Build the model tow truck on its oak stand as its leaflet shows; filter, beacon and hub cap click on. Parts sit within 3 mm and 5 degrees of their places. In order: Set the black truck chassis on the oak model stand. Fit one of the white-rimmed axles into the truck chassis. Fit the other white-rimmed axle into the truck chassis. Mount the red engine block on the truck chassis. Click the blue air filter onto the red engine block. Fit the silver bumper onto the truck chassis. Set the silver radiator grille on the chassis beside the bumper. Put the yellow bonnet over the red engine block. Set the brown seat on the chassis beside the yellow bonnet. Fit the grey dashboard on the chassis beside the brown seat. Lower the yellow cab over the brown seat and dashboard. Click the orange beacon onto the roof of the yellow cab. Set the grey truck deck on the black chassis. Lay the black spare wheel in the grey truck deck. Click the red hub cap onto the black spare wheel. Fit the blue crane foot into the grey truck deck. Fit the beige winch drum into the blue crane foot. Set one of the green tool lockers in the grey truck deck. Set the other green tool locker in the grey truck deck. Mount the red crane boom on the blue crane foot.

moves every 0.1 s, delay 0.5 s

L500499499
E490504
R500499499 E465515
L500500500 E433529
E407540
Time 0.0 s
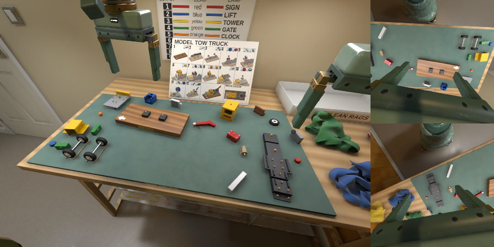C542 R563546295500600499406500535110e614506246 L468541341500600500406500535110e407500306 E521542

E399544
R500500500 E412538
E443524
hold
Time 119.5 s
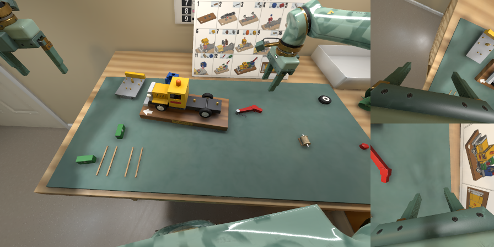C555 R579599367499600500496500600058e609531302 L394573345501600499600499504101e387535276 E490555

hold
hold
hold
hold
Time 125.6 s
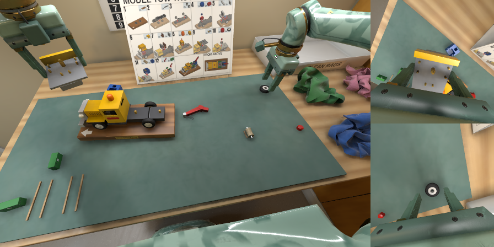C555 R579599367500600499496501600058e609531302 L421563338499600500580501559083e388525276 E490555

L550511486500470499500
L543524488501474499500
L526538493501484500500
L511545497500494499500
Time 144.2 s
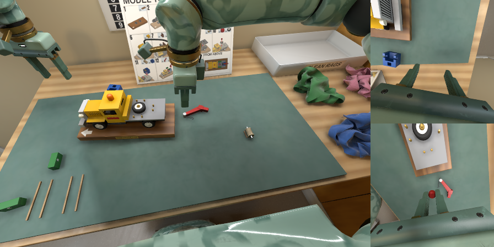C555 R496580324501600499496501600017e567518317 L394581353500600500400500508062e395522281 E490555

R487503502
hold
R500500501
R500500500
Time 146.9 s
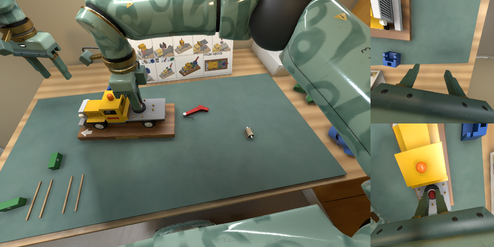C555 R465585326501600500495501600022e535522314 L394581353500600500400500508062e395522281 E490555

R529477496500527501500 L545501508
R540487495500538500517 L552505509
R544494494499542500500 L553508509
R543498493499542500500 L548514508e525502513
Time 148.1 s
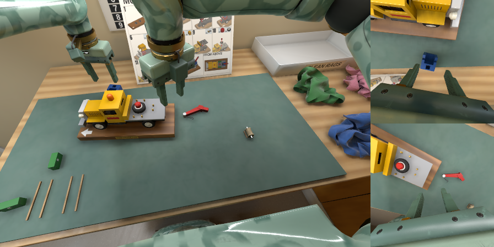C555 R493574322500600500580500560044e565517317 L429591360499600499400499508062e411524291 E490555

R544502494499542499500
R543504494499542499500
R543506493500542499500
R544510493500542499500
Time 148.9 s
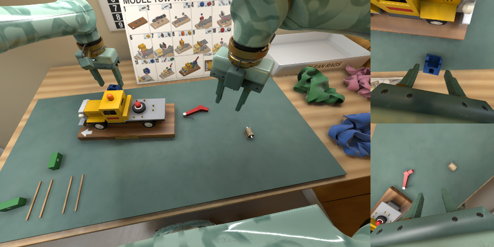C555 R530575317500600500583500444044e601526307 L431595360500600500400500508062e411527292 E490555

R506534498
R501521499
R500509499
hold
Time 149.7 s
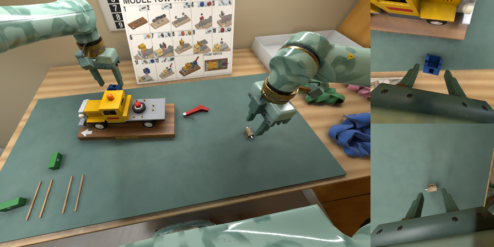C555 R551596314500600499524499403044e620539291 L431595360500600500400500508062e411527292 E490555

L499499499
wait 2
L500500499
hold
L500504499
L501511499500501499500
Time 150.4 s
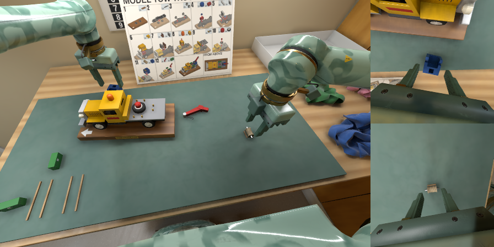C555 R551597314500600499524500403044e620540291 L430595360499600500400500508062e411527292 E490555

L501515499
L500514500
L500509500
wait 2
L500499499500500500460
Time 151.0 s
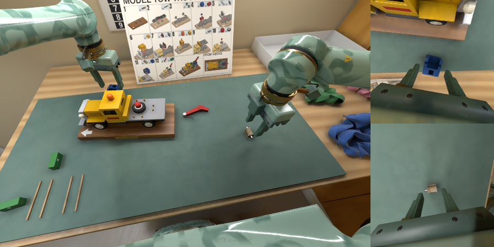C555 R551597314500600499524500403044e620540291 L430597360500600500400500509062e411528292 E490555

L500500499500500500460
L500500499500500500460
L500499499500500500490
L500499500500500500490
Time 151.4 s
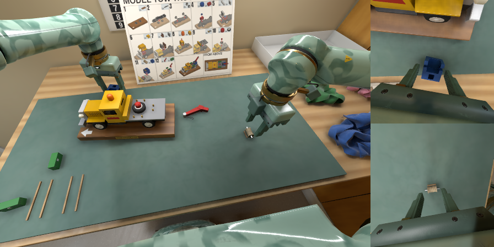C555 R551597314500600499524500403044e620540291 L431602360500600500400500509062e411531292 E490555

L500499500500500500490
hold
hold
hold
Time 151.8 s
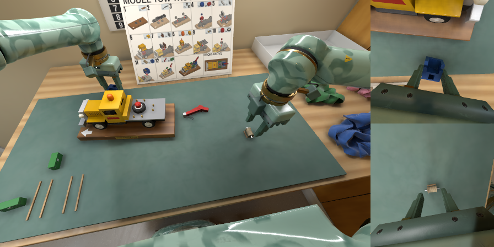C555 R551597314500600499524500403044e620540291 L431602360500600499400500509043e411531292 E490555

hold
L501486499500501500500
L502471498500502500500
L506456494500506500500
L512448490500511500500e498469494
L521447485500518500500
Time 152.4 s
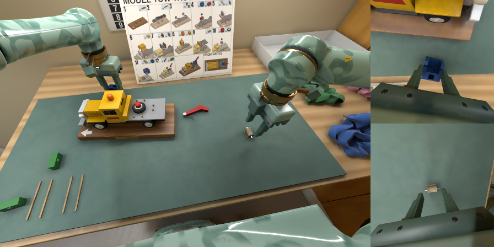C555 R551597314500600499524500403044e620540291 L431601360500600499400500509043e411531292 E490555

L529453480500524500500
L533463476499529501500
L536472474499531501500
L538481473499532500500
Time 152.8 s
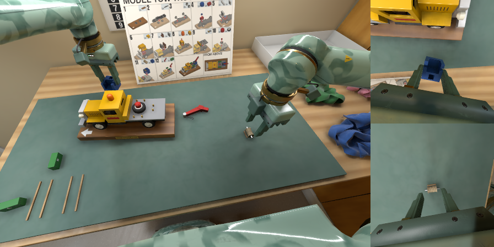C555 R551597314500600499524499403044e620540291 L433588358500600500401500515043e410525291 E490555

L538488473500533499500
L537492474500533499500
L537496474499533500500
L538501473499532500500e510500504
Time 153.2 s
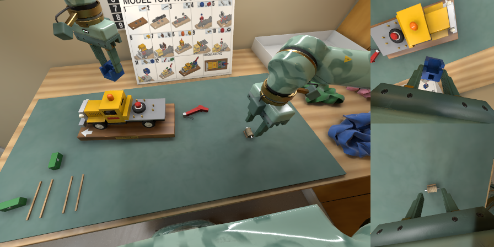C555 R551597314500600499524499403044e620540291 L445570350500600500413500550043e409513288 E490555

L537507474500531500500e511503506
L532518477500528500500
L527527481500523500500
L516529488500514499500
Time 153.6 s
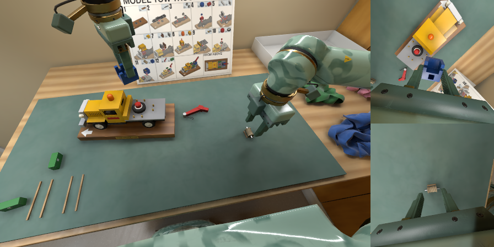C555 R551597314500600499524499403044e620540291 L461565339500600500446500584043e410510287 E490555

R500500500 L507524494500507499500
L501513498
L501504499
hold
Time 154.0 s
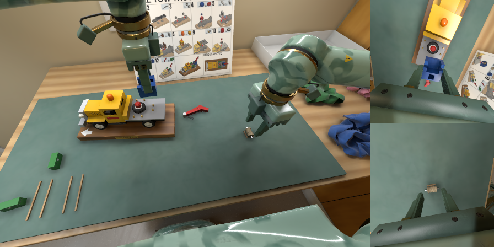C555 R551597314500600499524500403044e620540291 L475571329499600500486500599043e415512290 E490555

hold
hold
L498501500500499500500
L497503500499499500500
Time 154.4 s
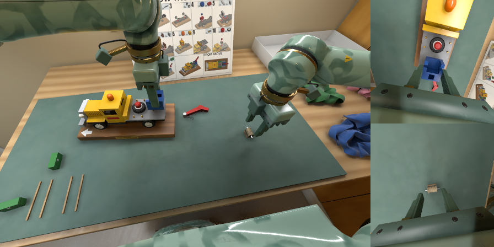C555 R551597314500600499524499403044e620540291 L478579327500600500496500600043e416519292 E490555

L498504500
L499505500
L500505499
L500505499
L500504500
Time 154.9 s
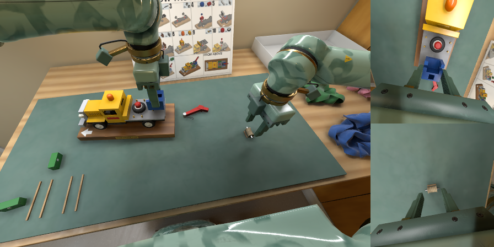C555 R551597314500600499524500403044e620540291 L478579327500600500496500600043e416519292 E490555

L500504500
L500503499
hold
hold
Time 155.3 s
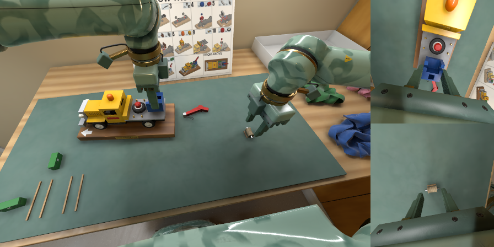C555 R551597314500600499524499403044e620540291 L478582327500600499495501600043e415520292 E490555

hold
L500499500500499500514
L500499500500499500510
L500500499500500500500
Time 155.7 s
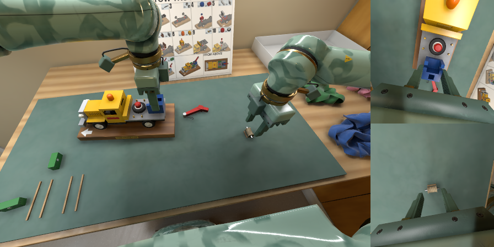C555 R551597314500600499524500403044e620540291 L478583327500600499495501600043e415522292 E490555

L500500499
R499504499500503500500 L499492499
R498511499500509499500 L498478499
R498514499500509499500 L487473492
R499512499500505500500 L468477481
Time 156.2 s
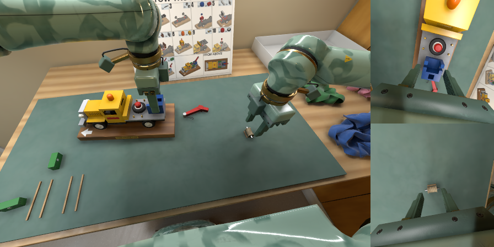C555 R551597314500600499524500403044e620540291 L478583327500600499494501600055e415522292 E490555

R499508499 L453485473500499500482
L447493469
L446498468499499501500
L446500468499498501500
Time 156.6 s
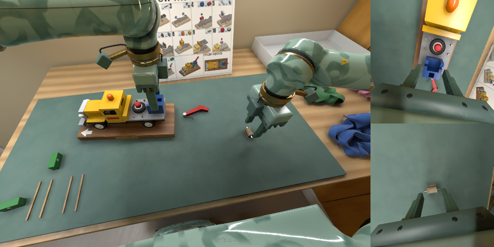C555 R551599314500600499519499402044e620541292 L477580327500600499495501600053e415519292 E490555

R501500499501500500460 L446500468
R500499499501500500460 L445500468
R500499499500500500465e499496501 L445501468499499501500
L446504468
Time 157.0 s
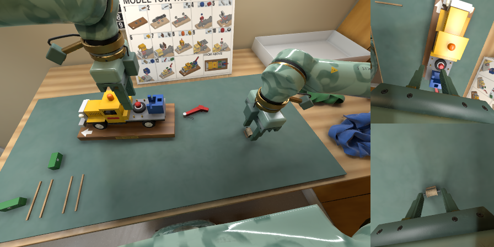C555 R551603314500600499514499401044e619543292 L461573317500600500494500600035e398515281 E490555

L447509468500499501500
L449517469500499501500
L458528475499499501500
R500500500 L472539484499499501500
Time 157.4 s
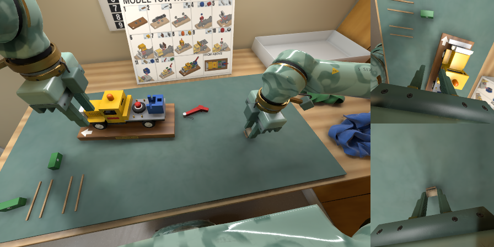C555 R551603314500600500514500401025e620543292 L438573304500600500492500600035e378517263 E490555

L486541492
L495534497
L499521499
L500509499
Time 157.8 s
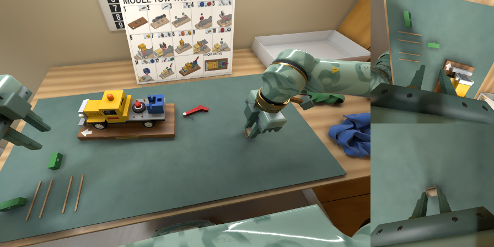C555 R551603314500600499514499401025e619542292 L416577291500600500491500600035e366526239 E490555

hold
hold
hold
R498485500
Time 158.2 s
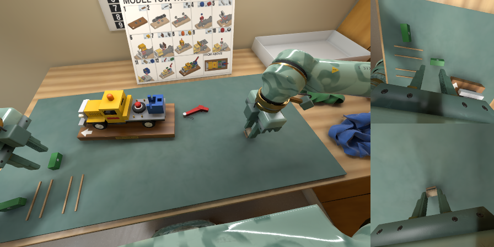C555 R551603314500600499514499401025e619542292 L408592286500600499490501599035e363533230 E490555

R494469501
R484456502500501500500
R473451504
R459455506
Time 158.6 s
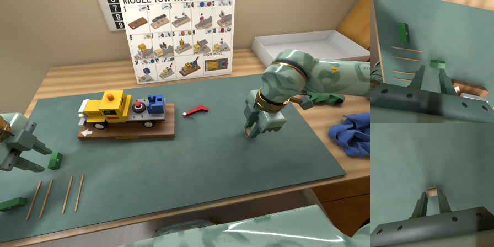C555 R551603314500600499514499401025e619542292 L408595286500600499490501599035e363534230 E490555

R449465508499502500500
R442476509500502500500
R439484510500502500500
R438490510501502501500
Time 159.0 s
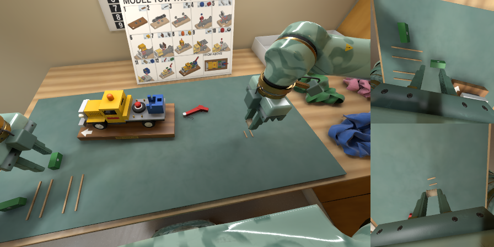C555 R546589315500600500513500401025e617538295 L408595286500600499490501599035e363534231 E490555

R437495510501502501500
R437498510501502501500
R438500510501503501500
R441500510
